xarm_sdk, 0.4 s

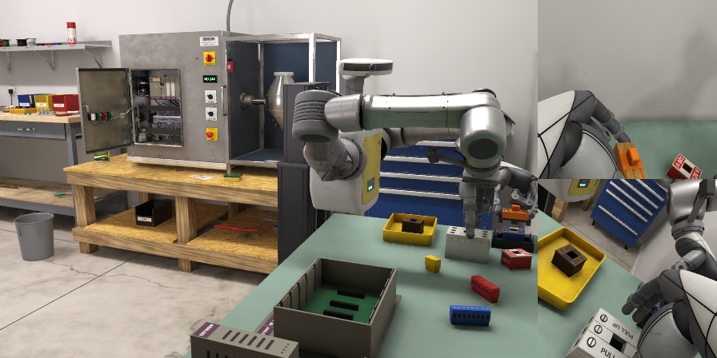R 470 -515 892, 0 0 -100, 0 100 0, 72, tips 11 7 134, 26 95 135, 7 95 135, -11 44 71. L 554 -402 903, -1 -77 -64, -100 1 0, 29, tips 14 -19 134, 17 -82 135, 7 -48 68, -11 -47 60. Base. Camera 536 -1584 1218, -44 87 -22, 89 45 -1
right.set_servo_cartesian([469.8, -514.8, 892.2, 180.0, 0.3, 179.9])
right.set_gripper_position(593)
right.move_thumb(11.4, 6.7, 133.9)
right.move_index(25.9, 95.2, 135.2)
right.move_middle(6.6, 95.3, 135.2)
right.move_ring(-10.8, 43.6, 71.4)
left.set_servo_cartesian([553.8, -401.8, 903.3, 179.7, -50.6, -90.0])
left.set_gripper_position(241)
left.move_thumb(13.5, -19.4, 133.6)
left.move_index(16.7, -81.7, 135.1)
left.move_middle(7.0, -48.5, 67.9)
left.move_ring(-10.8, -47.0, 60.0)
base.move(0.0, 0.0, 0.0)

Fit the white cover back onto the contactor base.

right.set_servo_cartesian([469.3, -515.2, 871.2, 180.0, 0.4, 179.9])
right.set_gripper_position(597)
right.move_thumb(10.9, 5.9, 133.9)
right.move_index(25.8, 95.4, 135.2)
right.move_middle(6.6, 95.5, 135.3)
right.move_ring(-10.8, 43.6, 71.5)
left.set_servo_cartesian([553.8, -403.1, 886.1, 179.9, -50.7, -90.1])
left.set_gripper_position(119)
left.move_thumb(16.5, -42.4, 128.6)
left.move_index(19.0, -58.7, 130.0)
left.move_middle(7.0, -48.5, 67.8)
left.move_ring(-10.8, -47.1, 60.0)
base.move(0.2, 0.2, 0.0)
